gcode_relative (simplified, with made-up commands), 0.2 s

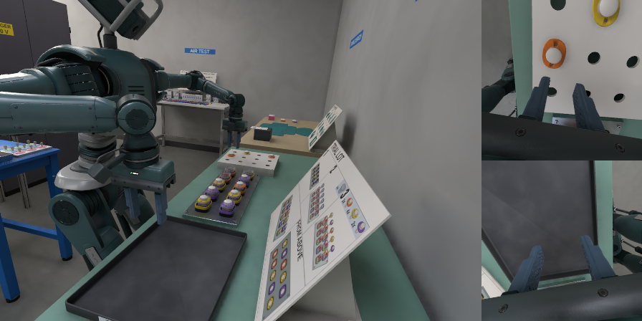R 282 -395 131, 2 11 -99, -98 21 0, 50. L 416 333 96, 0 0 -100, 95 -33 0, 32. Base. Camera 468 -856 414, -1 95 -31, 100 3 7

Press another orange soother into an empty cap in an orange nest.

T2 G91 G1 X-5.7 Y20.0 Z-6.6 A-0.1 B0.0 C-0.5 S32.1
